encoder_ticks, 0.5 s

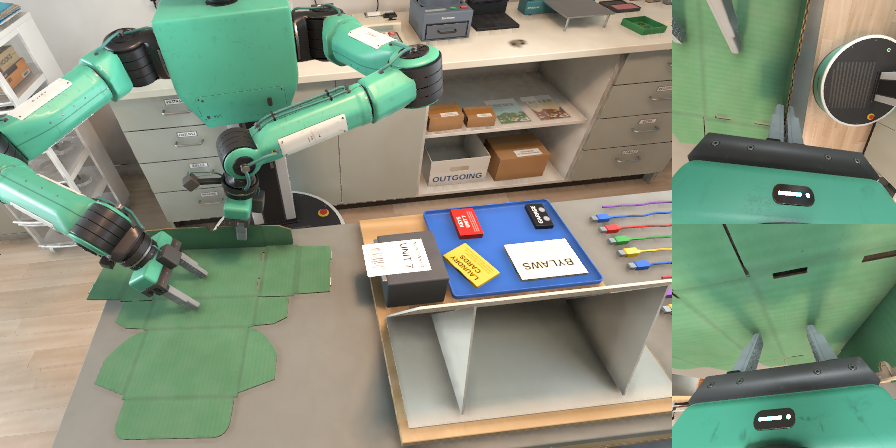R joints 79 43 -85 93 -81 62 -35, 644 -132 18, 8 50 -86, -99 16 0, 66. L joints 96 20 -100 99 98 -72 -22, 541 -30 48, -3 -18 -98, -98 18 -1, 3. Torso joints 509. Base. Camera 1164 92 659, -70 9 -71, 18 98 -5
2947,2535,1086,3110,1123,2756,1651,66,3142,2270,915,3176,3163,1234,1794,3,509,0,0,2048

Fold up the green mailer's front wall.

2944,2612,1138,3140,1200,2766,1605,66,3142,2269,915,3175,3168,1229,1797,0,509,0,0,2048
